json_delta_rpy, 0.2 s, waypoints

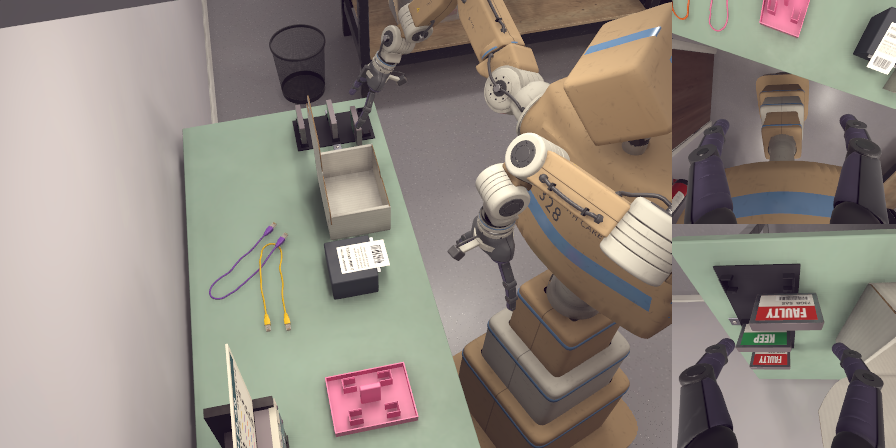R 138 -738 108, 45 -19 -87, 40 91 0, 116, tips 0 -67 146, 0 66 147. L 283 -22 324, 0 0 -100, 0 -100 0, 126, tips 0 75 146, 0 -74 147. Base. Camera 787 438 1354, -26 -55 -80, -86 50 -7

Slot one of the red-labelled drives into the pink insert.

{"right": {"position": {"x": -0.2, "y": -0.4, "z": -6.9}, "rotation": {"roll": -0.4, "pitch": -0.1, "yaw": 4.5}, "thumb": {"thumb_x": 0.0, "thumb_y": 0.9, "thumb_z": -0.3}, "index": {"index_x": 0.0, "index_y": -0.4, "index_z": -0.6}}, "left": {"position": {"x": 0.1, "y": -0.1, "z": 0.0}, "rotation": {"roll": 0.1, "pitch": 0.0, "yaw": 0.0}}}
